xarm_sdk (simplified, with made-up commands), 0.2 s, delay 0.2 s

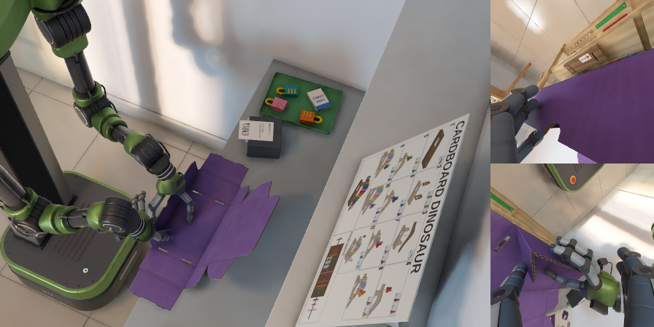R 475 -59 865, -13 64 -76, -78 40 48, 126, tips 0 -76 144, 12 74 147, -12 74 147. L 514 -22 812, 28 -62 -73, 75 62 -23, 99, tips 0 58 146, 12 -57 147, -12 -58 147. Base. Camera 998 -696 2471, -18 49 -85, 91 40 4
right.set_servo_cartesian([474.6, -58.6, 865.5, 147.5, 26.4, -133.3])
right.set_gripper_position(850)
right.move_thumb(0.0, -75.8, 144.5)
right.move_index(11.5, 74.1, 146.6)
right.move_middle(-11.5, 74.1, 146.7)
left.set_servo_cartesian([514.3, -22.0, 811.8, -162.3, 39.5, 141.2])
left.set_gripper_position(668)
left.move_thumb(0.0, 58.3, 145.5)
left.move_index(11.5, -57.4, 146.7)
left.move_middle(-11.5, -58.3, 146.7)
base.move(0.0, 0.0, 0.0)

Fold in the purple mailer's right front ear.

right.set_servo_cartesian([466.6, -52.2, 863.3, 144.4, 27.4, -131.7])
right.move_thumb(0.0, -75.0, 144.8)
right.move_index(11.5, 74.0, 146.7)
right.move_middle(-11.5, 74.1, 146.8)
left.set_servo_cartesian([512.7, -23.6, 799.9, -158.7, 38.1, 143.0])
left.set_gripper_position(687)
left.move_thumb(0.0, 61.3, 145.5)
left.move_index(11.5, -57.6, 146.6)
left.move_middle(-11.5, -58.2, 146.7)
base.move(0.0, 0.1, 0.0)
